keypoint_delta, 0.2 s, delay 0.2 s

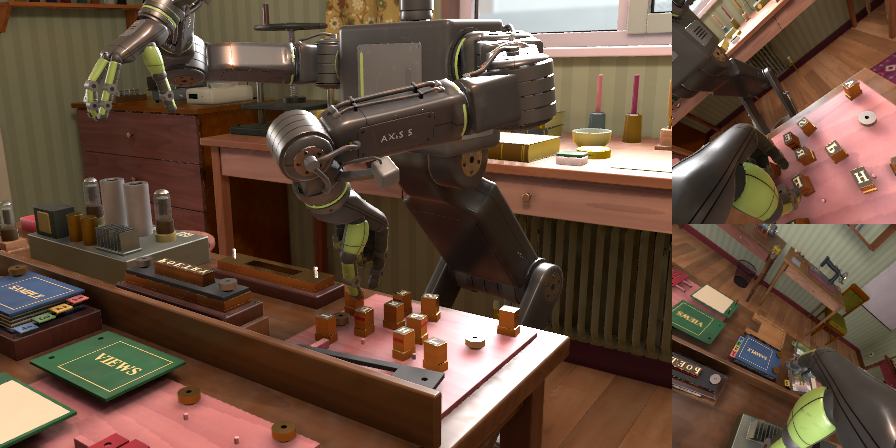R -314 86 1075, 0 100 0, -74 0 -67, 96, tips 15 -12 123, 21 106 124, 4 106 125, -13 107 122, -28 104 102. L 28 304 845, 0 100 -1, -57 0 -82, 15, tips 15 -25 124, 15 -68 125, 6 -44 74, -10 -40 66, -22 -39 59. Base. Camera 375, -1 25 97, 100 3 0

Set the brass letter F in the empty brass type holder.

R500500500500500500500500500 L498529502497501499502500507t500500500i499499500m500500500r500500500l501500499 B500500500
